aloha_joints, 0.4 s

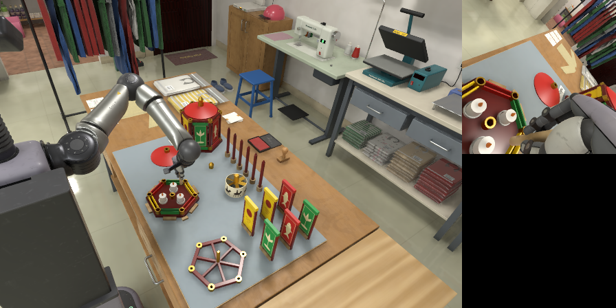R joints 116 43 -89 125 -85 97 14, 78 -457 155, -4 -3 -100, 100 -5 -4, 5, tips 12 27 104, 20 43 105, 5 45 105, -8 36 47. Torso joints 830. Base. Camera -695 -153 931, 64 -44 -63, -53 -85 5
[2.025, 0.747, -1.550, 2.187, -1.476, 1.692, 0.238, 0.06, 0.012, 0.027, 0.104, 0.020, 0.043, 0.105, 0.005, 0.045, 0.105, -0.008, 0.036, 0.047, 0.830, 0.000, 0.000, 0.000]

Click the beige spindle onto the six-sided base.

[1.996, 0.700, -1.385, 2.223, -1.505, 1.616, 0.054, 0.00, 0.012, 0.034, 0.102, 0.019, 0.039, 0.104, 0.005, 0.042, 0.103, -0.008, 0.036, 0.048, 0.830, 0.000, 0.000, 0.000]
